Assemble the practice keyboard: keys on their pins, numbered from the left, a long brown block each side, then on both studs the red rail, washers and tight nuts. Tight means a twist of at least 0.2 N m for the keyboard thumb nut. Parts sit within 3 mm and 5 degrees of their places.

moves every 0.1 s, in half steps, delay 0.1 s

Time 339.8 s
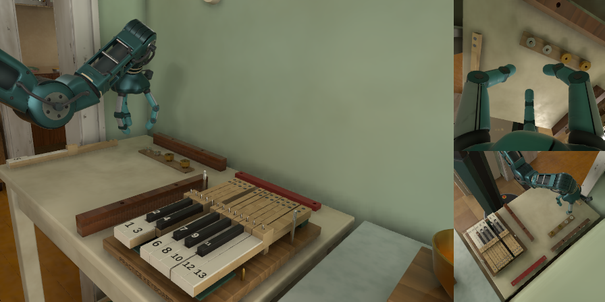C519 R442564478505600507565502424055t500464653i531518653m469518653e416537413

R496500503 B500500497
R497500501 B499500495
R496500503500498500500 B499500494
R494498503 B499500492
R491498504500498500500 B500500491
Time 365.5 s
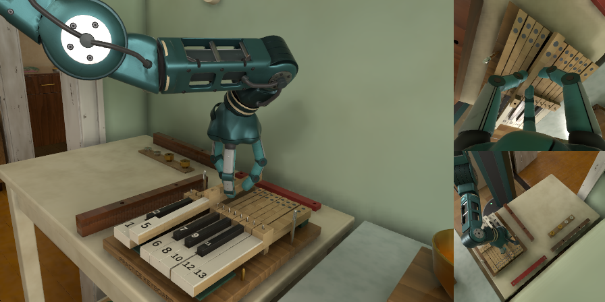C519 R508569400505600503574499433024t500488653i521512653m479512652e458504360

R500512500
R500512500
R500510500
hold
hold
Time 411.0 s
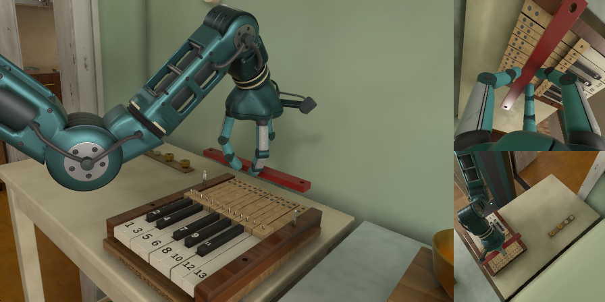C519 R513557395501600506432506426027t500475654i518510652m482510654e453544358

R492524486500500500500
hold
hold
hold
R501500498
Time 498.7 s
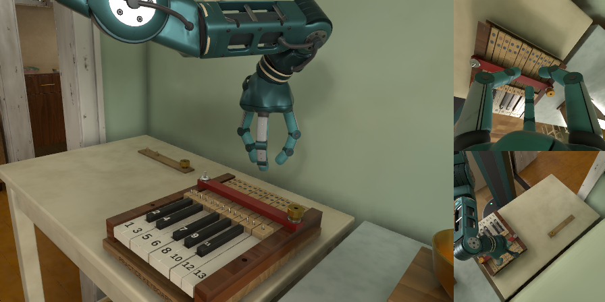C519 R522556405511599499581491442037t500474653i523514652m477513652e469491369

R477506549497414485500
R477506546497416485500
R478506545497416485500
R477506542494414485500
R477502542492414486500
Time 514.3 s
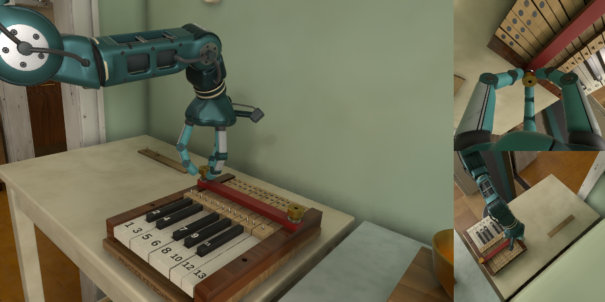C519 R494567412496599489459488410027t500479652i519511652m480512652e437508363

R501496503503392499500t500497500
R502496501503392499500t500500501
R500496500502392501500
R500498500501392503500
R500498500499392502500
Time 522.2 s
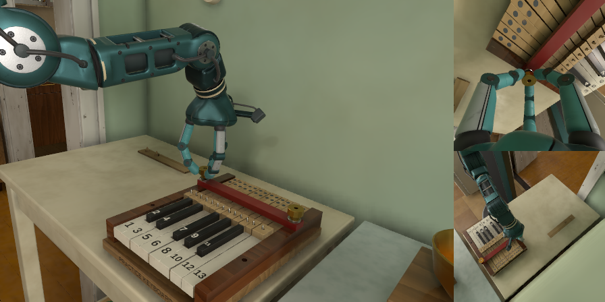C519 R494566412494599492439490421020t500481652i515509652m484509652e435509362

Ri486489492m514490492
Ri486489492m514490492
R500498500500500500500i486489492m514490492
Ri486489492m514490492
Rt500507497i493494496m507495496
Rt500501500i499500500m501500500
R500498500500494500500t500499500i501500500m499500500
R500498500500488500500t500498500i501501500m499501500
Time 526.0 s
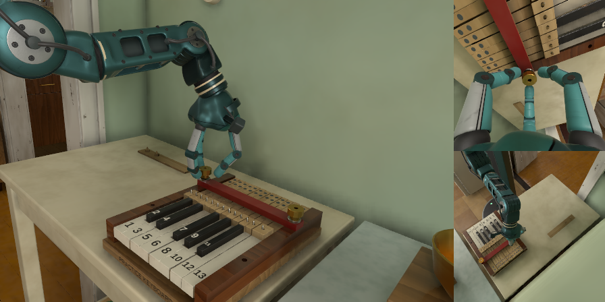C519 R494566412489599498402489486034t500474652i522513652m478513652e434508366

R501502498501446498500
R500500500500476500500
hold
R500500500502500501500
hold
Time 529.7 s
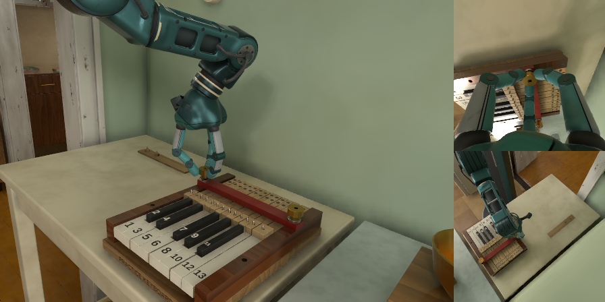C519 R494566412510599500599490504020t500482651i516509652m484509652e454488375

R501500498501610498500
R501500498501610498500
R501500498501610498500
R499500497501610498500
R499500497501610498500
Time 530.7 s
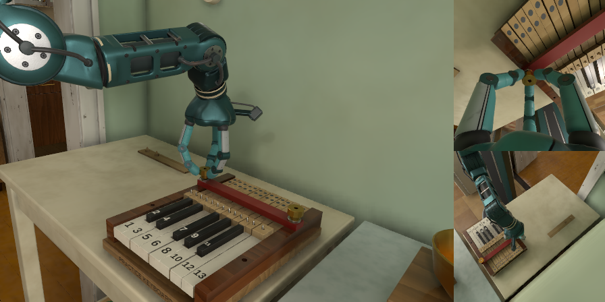C519 R494566412494599491452489413020t500481651i515509652m484509652e436508362

R498498499500524496500
R498498499499506497500
hold
hold
Rt500506498i492496496m508495496
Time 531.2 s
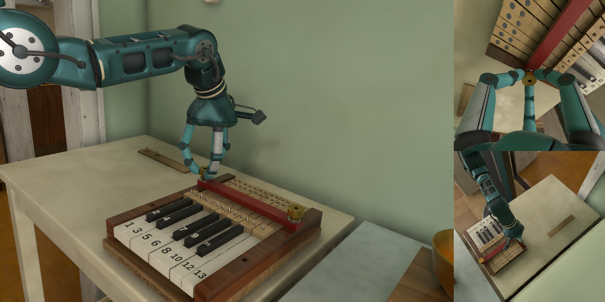C519 R494566412493599492437489423020t500481651i516509652m484509652e435509362

R498498499500496500500t500499500i499500500m501500500
R498498499500490500500i501500500m499500500
R498500499499482497500t500499500i501501500m498501500
R498500499499462497500t500499500i501501500m498501500
R498500499501440498500t500498500i502501500m497501500
R501500498500418500500t500497499i503502499m497502500
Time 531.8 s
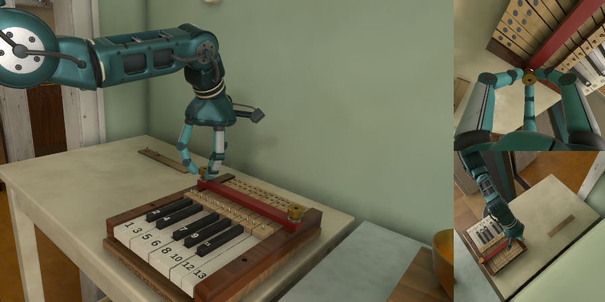C519 R494566412495599491450489414025t500478652i518510653m482510652e435509362

R501498498500402500500i502501499
R500498500500394500500i503502500
R500500500500392500500t500499500m499501500
R500500500502392501500t500499501m499501500
R500498500502392501500
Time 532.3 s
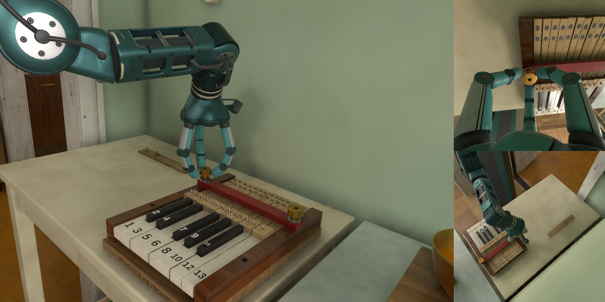C519 R494566412505599490546489412032t500475651i521512652m479512652e445502365

R500498500500392500500
R500500500500392500500
R500500500499392502500
R500498500499394502500
R500498500500394500500
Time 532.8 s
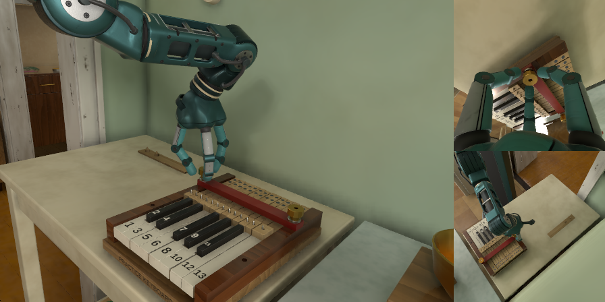C519 R494566412510599500599490493034t500474652i522513652m478513652e454489375

R501500498500392500500
R500498500498392499500
R500498500498392499500
R500500500500392500500
R500500500500392500500
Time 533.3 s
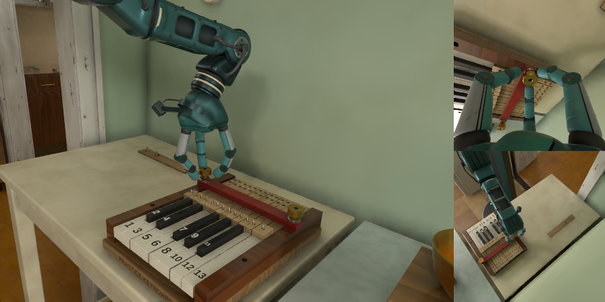C519 R494566411506599509558490581034t500474652i522513652m478513652e453485381

R500500500500392500500
R500500500500392500500
R500500500499392497500
R500500500499394497500
R499500502500392500500
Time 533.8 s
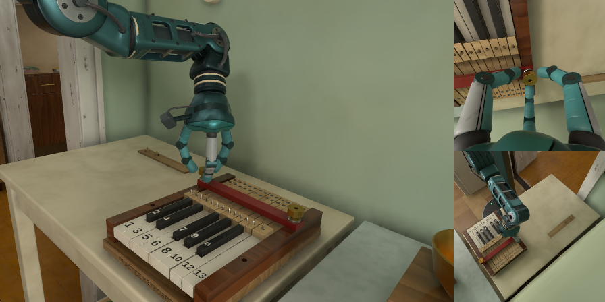C519 R494566412496599510471489595034t500474652i522513652m478513652e444495378

R499500502500392500500
R500502500501394498500
R500502500501394498500
R500500500500392500500
R500500500500394500500
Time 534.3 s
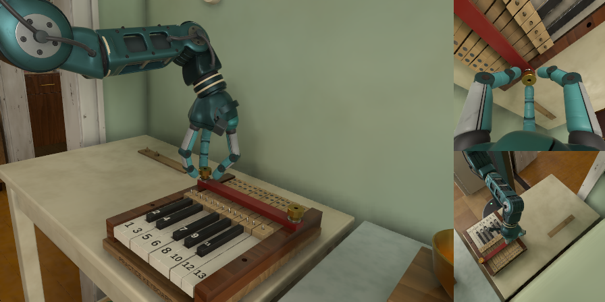C519 R494566412490599502404489525034t500474652i522513652m478513652e435506369

R500500500501410498500
R501500498501432498500
R501500498500462500500
hold
hold
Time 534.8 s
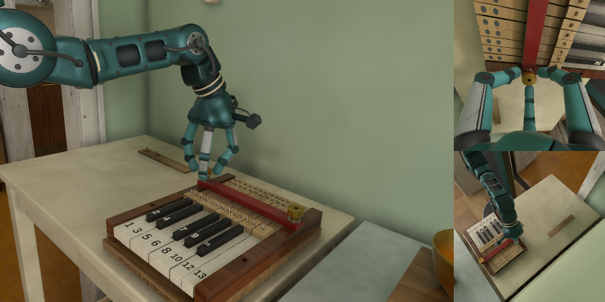C519 R494566412491599495411490455034t500474652i522513652m478513652e433509364

hold
R498500499500500500500
Rt500502500i498499500m502499500
R500500500t500504500i496498500m503498500
Rt500504500
Rt500504500i496498500m504498500
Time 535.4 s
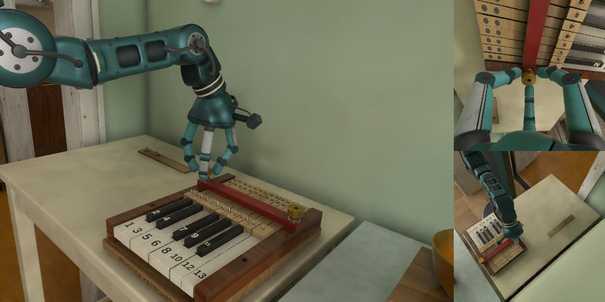C519 R494566412491599495411490455029t500477652i520511652m480512652e433509364

Rt500504500i496498500m504498500
Rt500504500i496498500
Rt500499500i496498500m499500500
Rt500503499i496498498m504498498
Rt500508496i490494494m511494494
Rt500510496i489494494m513493494
R500500500500504500500
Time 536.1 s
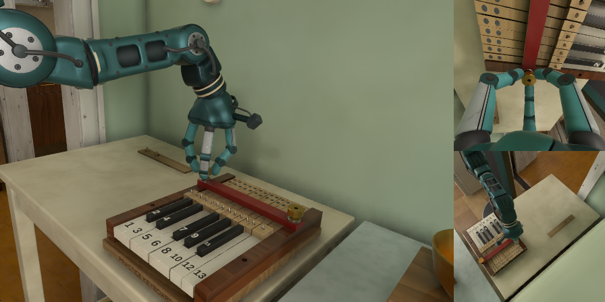C519 R494566412491599495411490455021t500481652i515509652m483510652e433509364

R500500500500528500500m511493495
R498500499500556500500
R498500499500582500500m510494495
R498500499500600500500
R498500499500606500500t500510495i489493494m512493494
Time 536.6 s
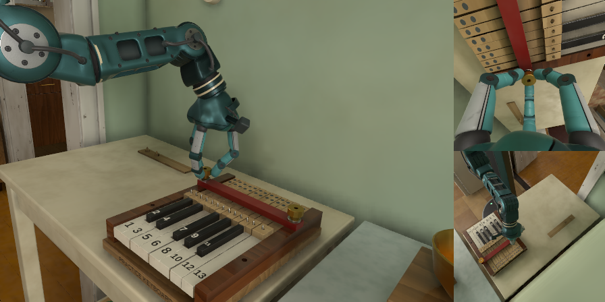C519 R494566412490599501401490511021t500480652i515509652m483510652e434507368

R498500499500610500500t500512495i487492493m514491493
R498500499500610500500t500513494i486492492m515491492
R499500497499610502500m515490492
R499500497499610502500
R498500499499610502500m515490492
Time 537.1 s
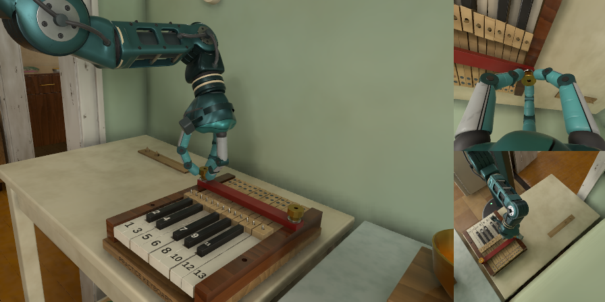C519 R494566412495599509450489586020t500481652i515509652m483510652e440500375

R498500499500608500500
R498498499500608500500
R498498499499610502500
R499500497501610503500
R498500499500610500500
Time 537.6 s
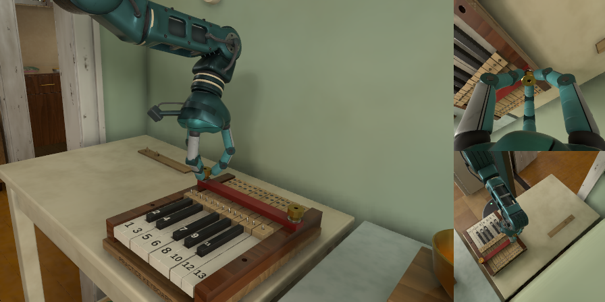C519 R494567412506599509557490582020t500481652i515509652m483510652e453484381

R498498499500610500500m515490492
R498498499502608501500m515490492
R498500499502608501500m515490492
R498500499502610501500i485491492m515490492
R498500499503610499500m515490492
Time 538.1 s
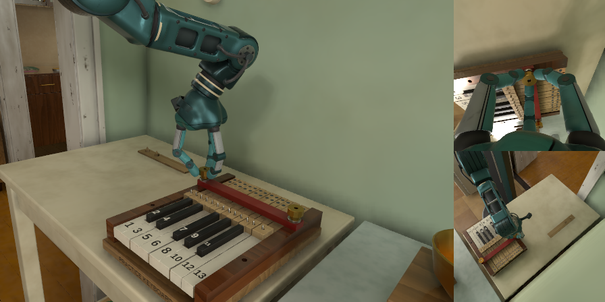C519 R494566412510599499599490493020t500481652i515509652m483510652e454489374

R498500499501608498500m515490492
R498500499501608498500m514490492
R498500499501610498500i485491491m514490492
R498500499501612498500m514490492
R500500500501612498500i485491491m514490492
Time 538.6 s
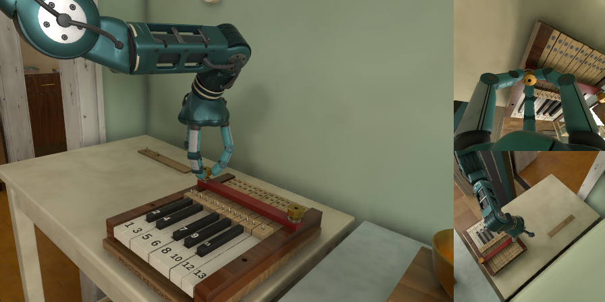C519 R494567412504599490546489412020t500481652i515509652m484509652e445502365

R498500499501610498500m514490492
R498500499502610497500m514490492
R498500499500606496500m514490492
R498498499499592497500m514490492
R500498500499570497500m514490492
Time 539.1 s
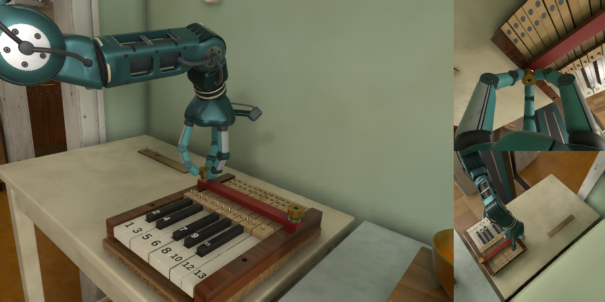C519 R494567412494599491452489413020t500481652i515509652m484509652e436508362

R500500500500540496500m514490492
Rm514490492
Ri486491492m514490492
Ri486491492m514490492
Rt500509496i489493494m510492494
Rt500503499i496498498m504497498
R500498500500498500500t500499500i501500500m499500500
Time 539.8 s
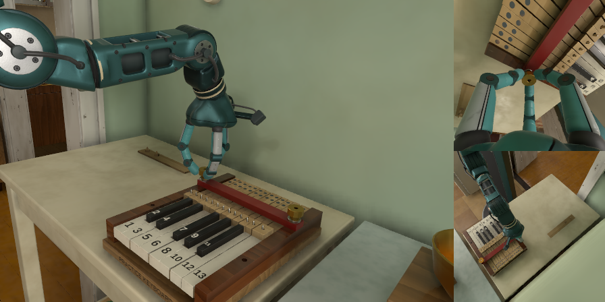C519 R494567412494599492437490423020t500481652i515509652m484509652e434509362

R500498500500492500500t500499500
R500500500500482500500t500498500i501501500m498501500
R500500500500462500500t500498500i502501500m498501500
R500500500500442500500t500496500i503502500m497502500
R500500500500418500500
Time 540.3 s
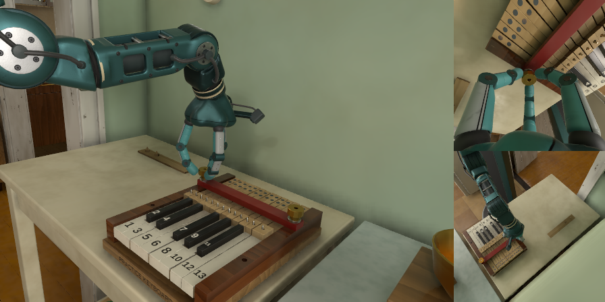C519 R494567412495599491450490414026t500478652i518510652m482511652e435509362

R500498500500402500500t500499500
R500500500500394500500t500499500i502501500m498501500
R500500500500392500500i502501500
R500498500500392500500
R500498500502392501500
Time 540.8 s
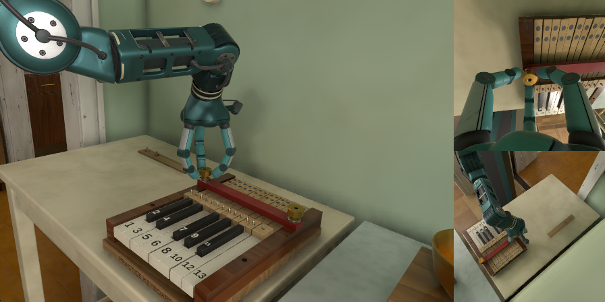C519 R494567412505599490546489412033t500475652i521512652m479512652e445502366

R501500498502392501500
R501500498500394500500
R500498500499392502500
R500498500499392502500
R500498500500392500500
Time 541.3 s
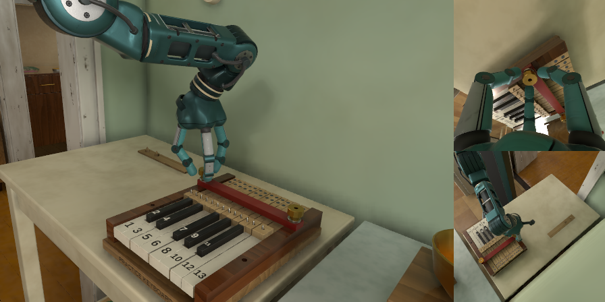C519 R494567412510599500599490493034t500475652i522513652m478513652e454488375

R498500499500392500500
R498498499498392499500
R500498500498392499500
R499500502500394500500
R500500500500392500500
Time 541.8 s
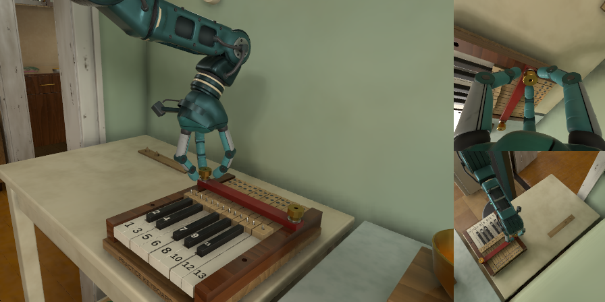C519 R494566411507599508566490575034t500475652i522513652m478513652e454483381

R500500500500392500500
R500500500498392499500
R500500500499394497500
R500500500501392498500
R500500500500392500500
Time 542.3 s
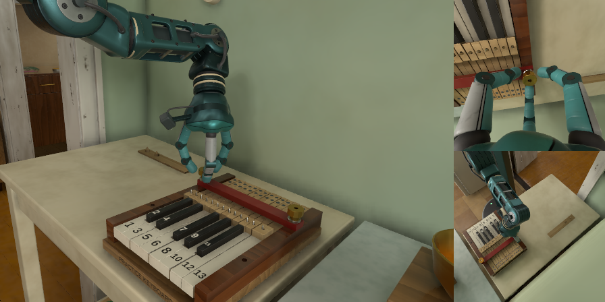C519 R494566412496599510462489592034t500475652i522513652m478513652e442498376

R500502500500392500500
R500502500500392500500
R500500500501394498500
R500500500501394498500
R500500500500396500500
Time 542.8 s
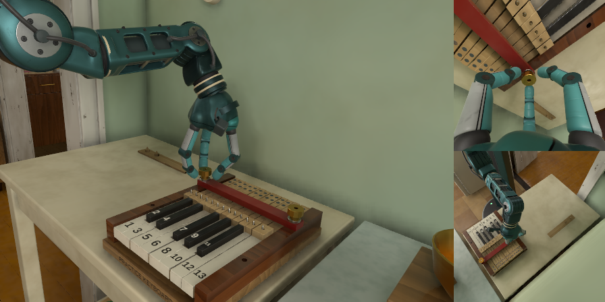C519 R494566412489599501402489515034t500475652i522513652m478513652e434507368

R500500500500410500500
R500500500501430498500
R500500500501462498500
hold
R501500498502498501500
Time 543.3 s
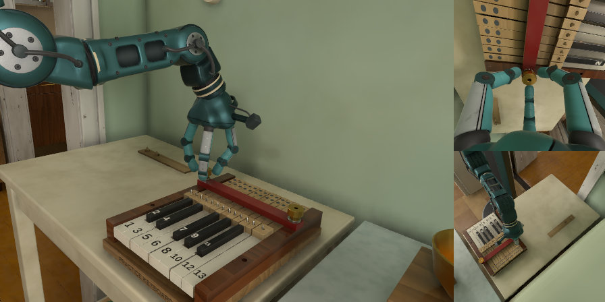C519 R494566412492600495411490455034t500475652i522513652m478513652e433509364

hold
hold
Rt500503500i498499500m502499500
Rt500505500i496498500m504498500
hold
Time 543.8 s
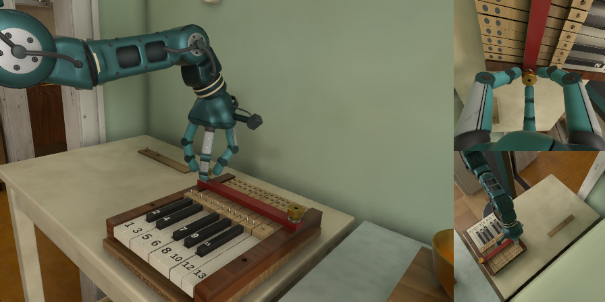C519 R494566412491600496411490455030t500477652i521512652m479512652e433509364

Rt500505500i496498500m504498500
Rt500505500i496498500m504498500
Rt500499500i496498500m504498500
Rt500501500i499500500m501500500
R498502499t500510495i488493494m512493494
Rt500521490i477487486m523487486
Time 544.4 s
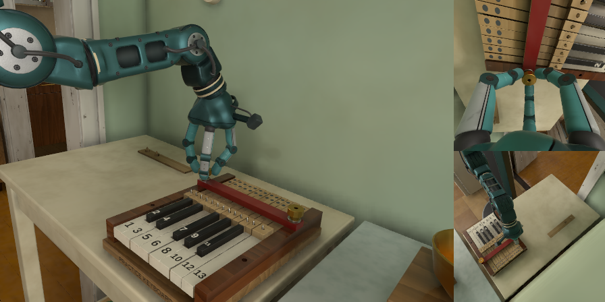C519 R494566412491600496411490455022t500480653i517510653m483510653e433509364

Rt500527485i470483478m530482478
R497500501499504502500
R497500501499528502500t500524486
R496500500500556500500
R496500500500582500500
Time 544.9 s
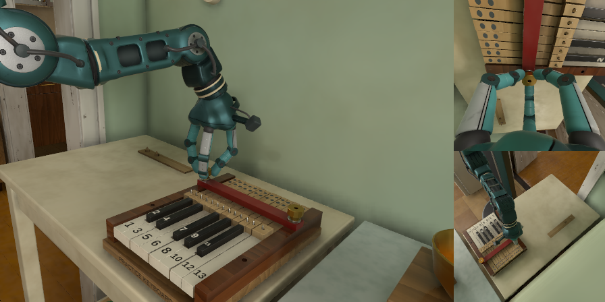C519 R494567412490599497406489468019t500482652i515509652m484509652e433509364

R496500500499600502500
R496500500499610502500
R496500500498610499500
R497498501498610499500
R497498501499612502500
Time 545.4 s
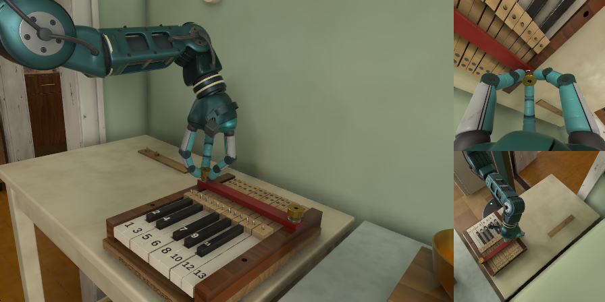C519 R494567411492599507426489566019t500483652i515508651m484509652e438502373

R497500501499610502500
R497500501499610502500
R497498501499610502500
R499498502499610502500t500523487i472484480m530482478
R500498500499610502500
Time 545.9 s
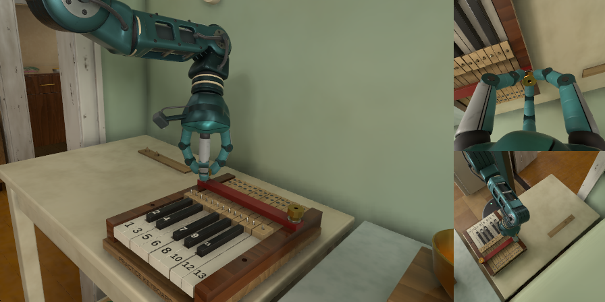C519 R494567412501599511509489599019t500483652i515508651m484509652e446492379

R500498500500610500500
R500498500500610500500
R500498500502610501500
R500498500502610501500
R501498498502610501500
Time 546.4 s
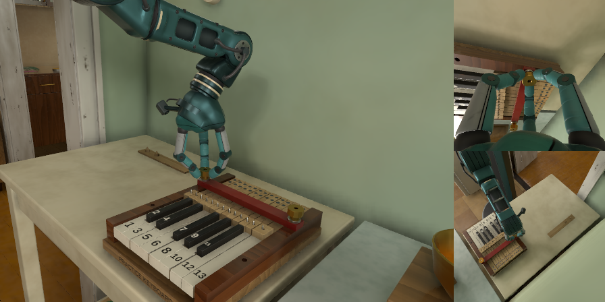C519 R494567412510599504590489543019t500483651i515509651m484509652e455483380

R499498497502610501500
R499500497500610500500
R499500497500610500500
R498500499503612499500
R502500501502612497500i470483478m527483479
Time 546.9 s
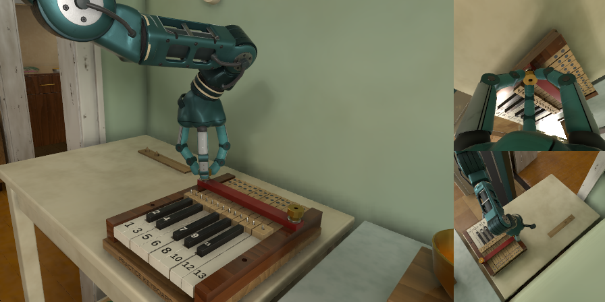C519 R493567412508599494584490446018t500483651i517510652m486508651e451494370

R503500502501612498500
R506500501501614498500t500521488i467482477m526484480
R506500497501614498500
R500500496500614500500
R502500497499610497500
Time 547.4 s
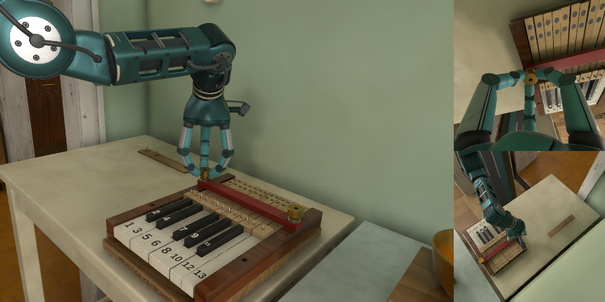C519 R493567412499599490497490401018t500483651i517510652m486508651e440506363

R503500495497594496500
R504500493498574499500m526486481
R500500496498542499500i467482476m528485480
R501500498499516497500t500524487i470483477m527485480
hold
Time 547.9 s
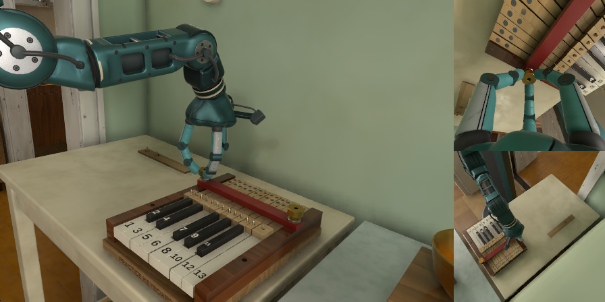C519 R494566412494600493438490422019t500481652i515509652m486508651e434509362

hold
Rt500519490i477487485m521488486
Rt500507497i492495496m508496496
Rt500499500i501500500m499500500
Rt500499500
Rt500499500i501501500m499501500
Rt500498500i501501500m499501500
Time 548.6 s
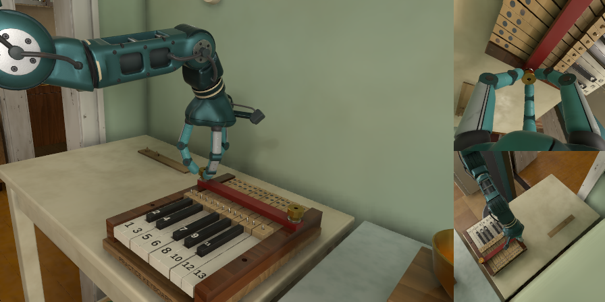C519 R494566412494600492438490422023t500479652i517510652m483510652e434509362

Rt500495500i505503500m495503500
Rt500494500i506504500m494503500
Rt500496500i505503500
Rm497502501
hold
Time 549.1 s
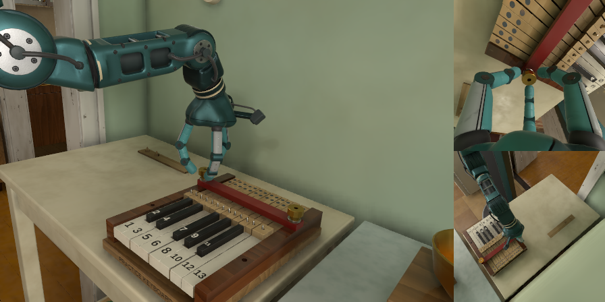C519 R494566412494600492437490423035t500473652i523513652m478513652e434509362

hold
R498472499t500494500i505503500m495503500
R494446494501498498500t500489500i510506500m490506500
R469442474504494497500t500484500i514508500m486508500
R440452451506490497500t500482500i516509500m484509500
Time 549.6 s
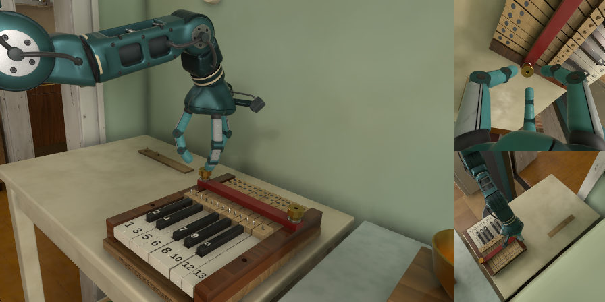C519 R491558410495600494439492421056t500463653i531518652m469518653e431511360

R419464435506488497500t500483500i515509500m485509500
R412476428505488498500
R415484430503490499500
R426488440503492499500
R439490453503494499500
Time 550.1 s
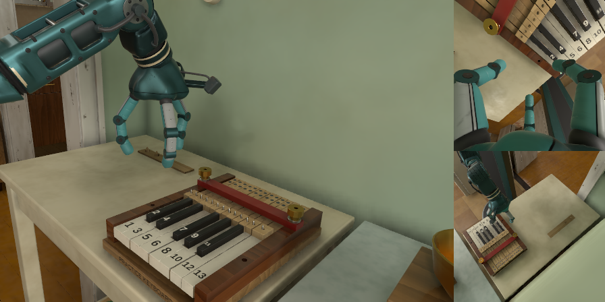C519 R470551392499600499447499415090t500446653i546527652m454526653e412520344

R453492460501494498500
R473496478
R490500492
hold
hold
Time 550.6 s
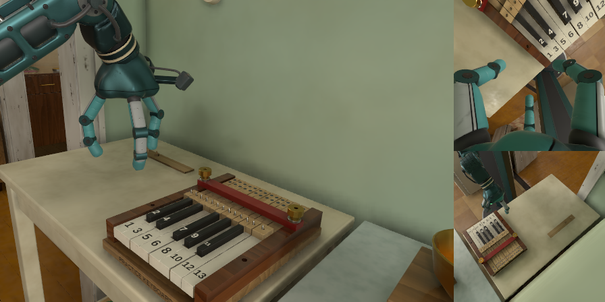C519 R463549387501600499449500414090t500446652i546527652m454527653e405521339

R502500501
hold
hold
R499500502
hold
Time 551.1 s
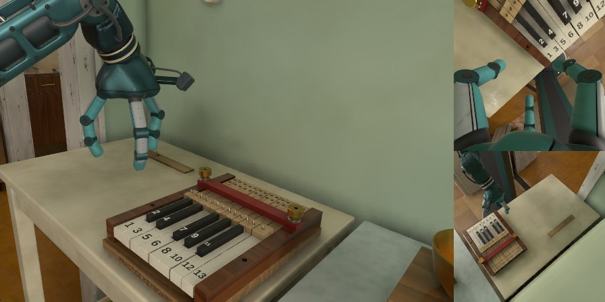C519 R463549387500600499449500414090t500446652i546527652m454527653e405521339

hold
hold
hold
hold
hold
